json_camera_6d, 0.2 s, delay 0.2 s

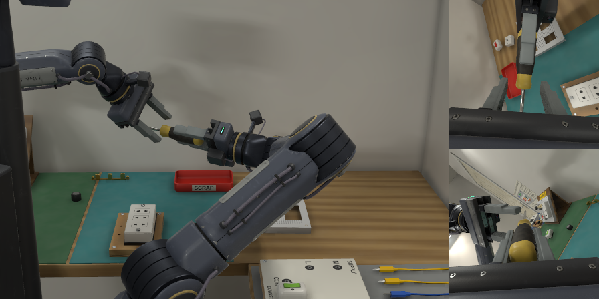R -94 -32 1529, -93 -20 32, 17 51 84, 29. L -142 -51 1531, 59 55 60, -34 83 -44, 50. Base. Camera 726, 0 -94 -35
{"right": {"position": [-0.094, -0.032, 1.529], "rotation": [0.335, -0.834, 0.439, 0.174, 0.513, 0.841], "gripper": 0.029}, "left": {"position": [-0.142, -0.051, 1.531], "rotation": [0.736, -0.054, -0.675, -0.338, 0.834, -0.436], "gripper": 0.050}, "base": [0.000, 0.000, 0.000]}

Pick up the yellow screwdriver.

{"right": {"position": [-0.096, -0.031, 1.527], "rotation": [0.312, -0.846, 0.433, 0.202, 0.504, 0.840], "gripper": 0.000}, "left": {"position": [-0.196, -0.065, 1.526], "rotation": [0.802, -0.187, -0.567, -0.204, 0.806, -0.556], "gripper": 0.050}, "base": [0.000, 0.000, 0.000]}
